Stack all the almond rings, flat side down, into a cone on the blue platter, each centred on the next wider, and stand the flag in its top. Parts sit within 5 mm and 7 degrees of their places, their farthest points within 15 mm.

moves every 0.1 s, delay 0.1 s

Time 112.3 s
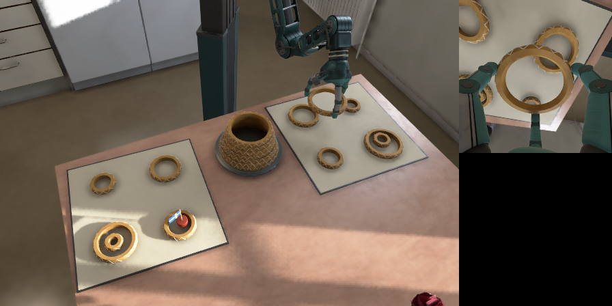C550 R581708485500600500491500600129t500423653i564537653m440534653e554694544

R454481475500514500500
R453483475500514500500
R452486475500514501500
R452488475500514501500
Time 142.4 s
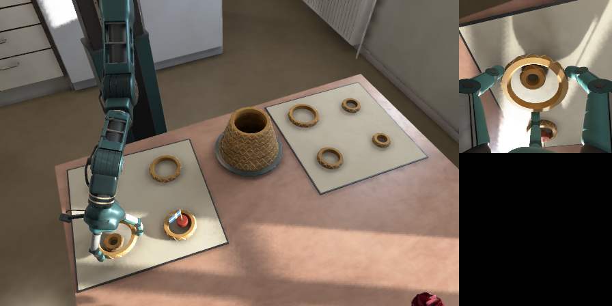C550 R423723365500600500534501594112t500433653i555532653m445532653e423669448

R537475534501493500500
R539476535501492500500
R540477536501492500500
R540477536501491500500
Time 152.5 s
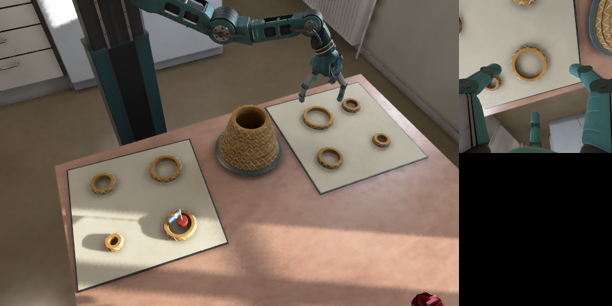C550 R575699488500600500411500546126t500428652i562536653m438536652e494650505

R508468498
R505481499500499500500
R503491499500499500500
hold
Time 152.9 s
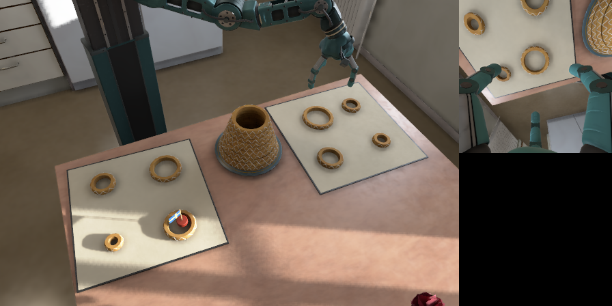C550 R579685487500600500410500543126t500428652i562536653m438536652e498638504

R501499500
R500500500
hold
hold
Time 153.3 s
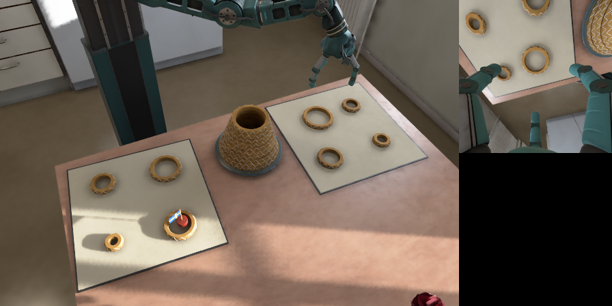C550 R579684487500600500410500543126t500428652i562536653m438536652e499637504

R500503500e500503500
R500510500e500509500
R500517500e500516500
R500522500e500521500
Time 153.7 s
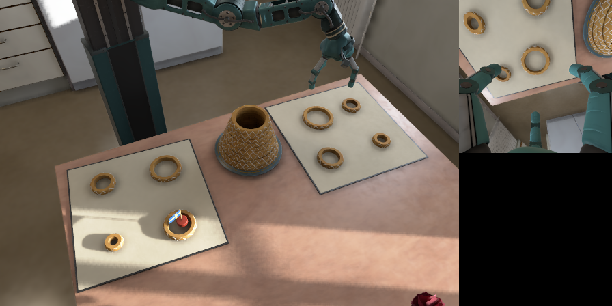C550 R579687487500600500410500543126t500428652i562536653m438536652e499639504

R500527500e499524500
R500524500e500522500
R500521500e500521500
R500521500e500522500
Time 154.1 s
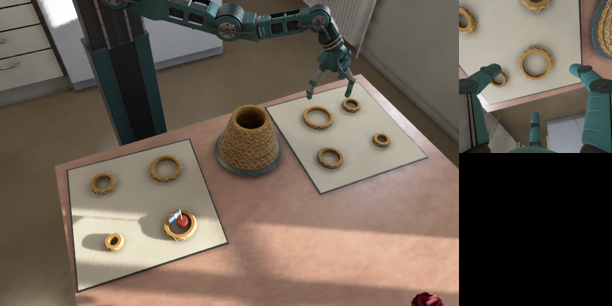C550 R579697487500600500410500543126t500428652i562536653m438536652e498648504

R499522500e500523500
R499521500e500521500
R500517500e500518500
R500518500e500518500
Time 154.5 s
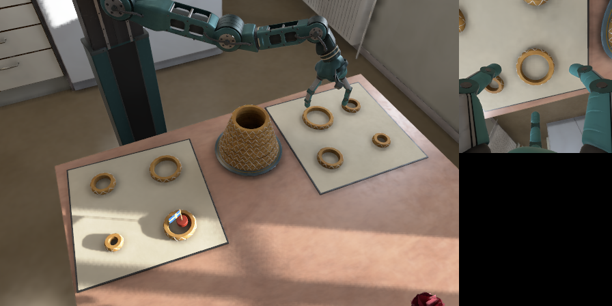C550 R579706487500600500410500543126t500428652i562536653m438536652e498658504

R500517500e500518500
R500518500e500519500
R500519500e500520500
R500520500e500520500
